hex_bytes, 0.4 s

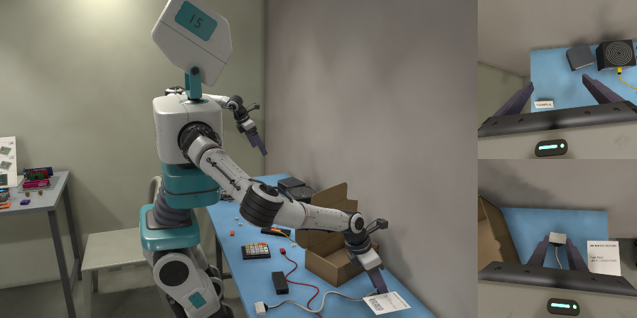R 404 751 967, 44 90 5, 12 0 -99, 43. L 86 575 1806, 43 89 15, 32 0 -95, 128. Base. Camera 784, -1 33 94, 100 2 0

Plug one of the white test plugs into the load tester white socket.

83E7663F388F7426C6BDD800800800800800800000800800800
